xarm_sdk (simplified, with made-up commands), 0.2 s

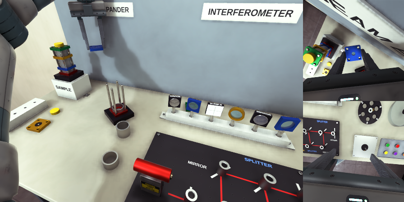R 365 -373 240, 0 0 -100, 0 -100 0, 128. L 665 532 224, 4 3 -100, 69 -73 0, 56. Base. Head 23 35. Camera 135 35 396, 76 32 -57, 39 -92 0
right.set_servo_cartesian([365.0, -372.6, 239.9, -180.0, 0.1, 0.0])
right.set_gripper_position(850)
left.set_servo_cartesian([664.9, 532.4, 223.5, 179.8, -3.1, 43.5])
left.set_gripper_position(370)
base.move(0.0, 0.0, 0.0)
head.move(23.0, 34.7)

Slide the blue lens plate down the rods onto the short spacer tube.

right.set_servo_cartesian([365.1, -370.6, 240.5, -180.0, 0.1, 0.0])
left.set_servo_cartesian([665.4, 534.6, 222.3, 179.7, -3.1, 43.6])
left.set_gripper_position(320)
base.move(-0.9, -14.8, 1.0)
